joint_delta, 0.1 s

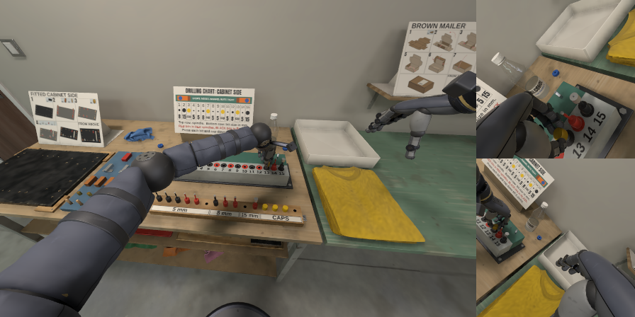R joints 1 113 13 108 108 -59 13, 480 -400 336, 0 0 -100, 98 17 0, 96, tips 15 -12 123, 21 106 124, 4 106 125, -13 107 122, -28 104 102. L joints 81 -2 -85 62 56 -61 41, 641 -131 112, 0 0 -100, -89 46 0, 12, tips 14 -31 124, 22 -59 126, 4 -58 125, -13 -53 122, -27 -55 110. Torso joints 661. Base. Camera 134 -1 580, 75 0 -66, -1 -100 0

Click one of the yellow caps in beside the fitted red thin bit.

Rt500500500 L496498498497497504500488t503480493i498515494m500506497r500500500l500500500
